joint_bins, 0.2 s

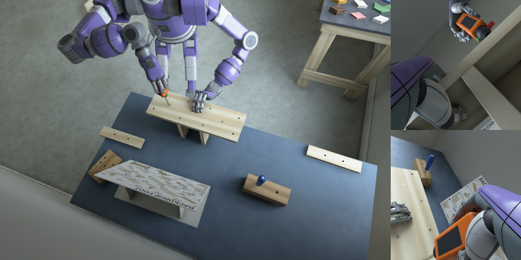R joints 118 20 -72 117 63 -86 63, 445 84 343, 5 7 -100, 85 53 8, 32, tips -6 21 121, 22 62 123, 5 73 125, -15 65 121. L joints 19 49 -36 104 -126 -61 148, 464 211 174, 98 -18 -2, 1 15 -99, 12, tips 15 -32 124, 21 -60 125, 2 -58 125, -13 -56 121. Torso joints 424. Base. Camera 1008 358 1194, -40 -12 -91, -13 99 -8

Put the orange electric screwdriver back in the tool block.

131 128 131 127 132 125 127 46 128 128 128 128 128 128 128 128 128 128 128 128 130 131 126 128 126 128 133 0 128 128 128 128 128 128 128 128 128 128 128 128 128 128 128 128
